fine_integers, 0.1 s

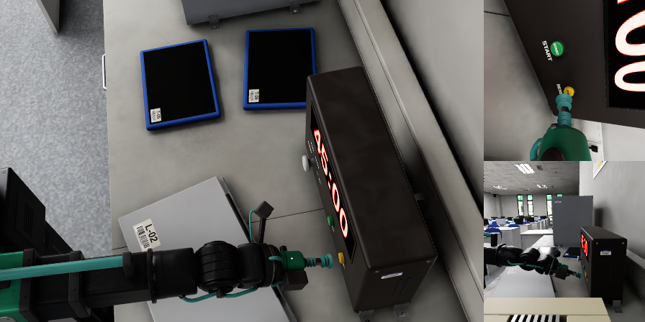R 61 781 69, 0 94 -34, 1 34 94, 40. Camera 373 655 906, -54 2 -84, 17 98 -9
6078,78098,6893,-85,-25687,-17973,4000

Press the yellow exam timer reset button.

6028,73840,9675,-86,-25698,-17958,4000
